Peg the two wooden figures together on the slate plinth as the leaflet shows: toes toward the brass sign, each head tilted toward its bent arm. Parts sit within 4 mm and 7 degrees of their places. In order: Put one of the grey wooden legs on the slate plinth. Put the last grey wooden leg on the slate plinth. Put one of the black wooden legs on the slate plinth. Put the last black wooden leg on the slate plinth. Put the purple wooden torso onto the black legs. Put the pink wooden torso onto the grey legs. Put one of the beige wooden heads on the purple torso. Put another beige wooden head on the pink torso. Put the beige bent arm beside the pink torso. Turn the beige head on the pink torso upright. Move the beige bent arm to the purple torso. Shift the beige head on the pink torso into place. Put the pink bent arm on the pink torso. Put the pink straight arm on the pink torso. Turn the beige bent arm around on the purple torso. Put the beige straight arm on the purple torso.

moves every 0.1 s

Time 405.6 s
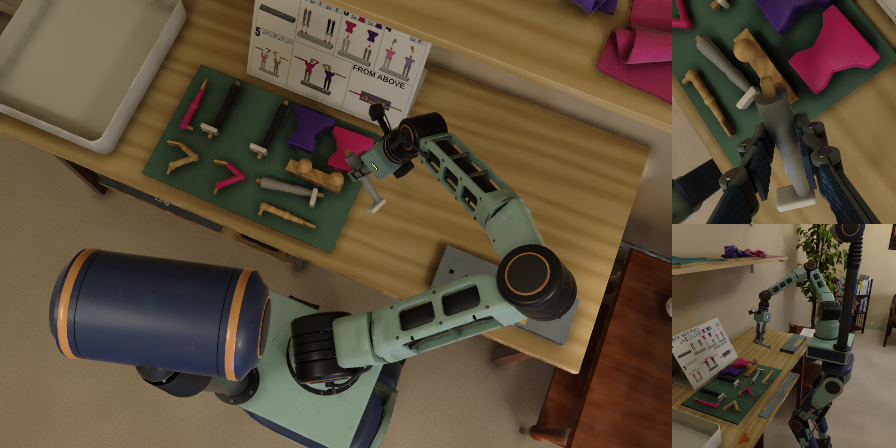C574 R520822372463592513568517571023e576723288

R551506468512490516500
R549504466513491516500
R548502464514491517500
R546499462515492518500
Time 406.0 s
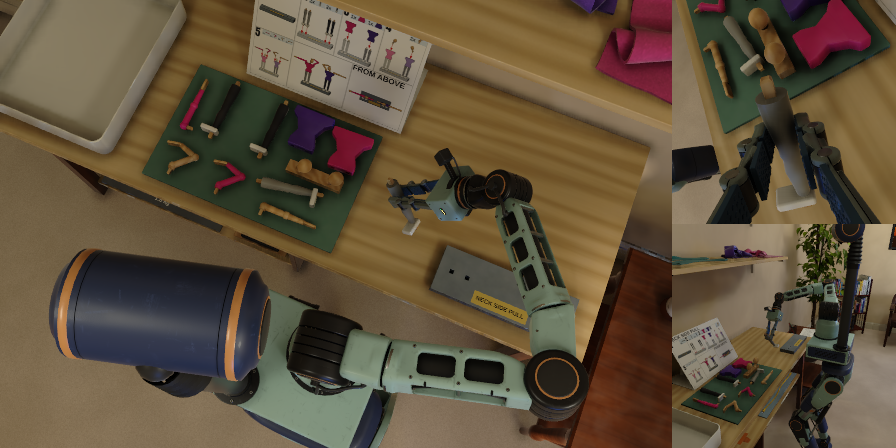C574 R542823357440576524553516583023e585751255

R544496460515494518500
R541492459515495519500
R540489457516496520500
R538490457516497519500
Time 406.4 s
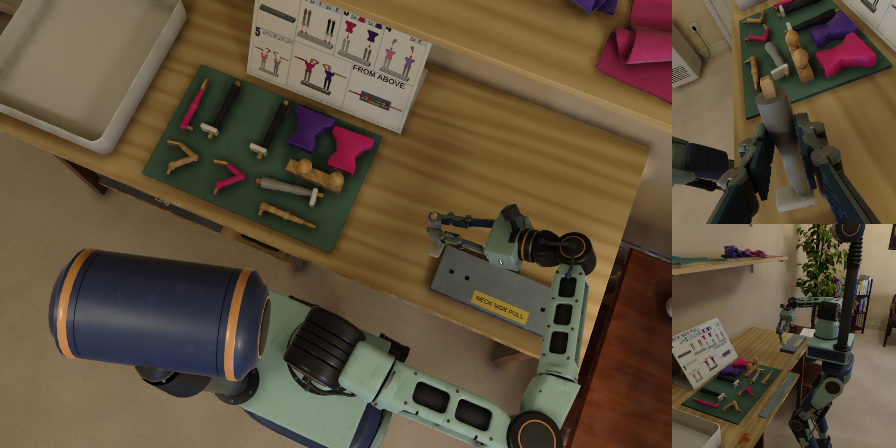C574 R561820338420548535544507589023e580775235

R534492460515497517500
R525499472511497513500
R515506483506497508500
R506506493502498504500
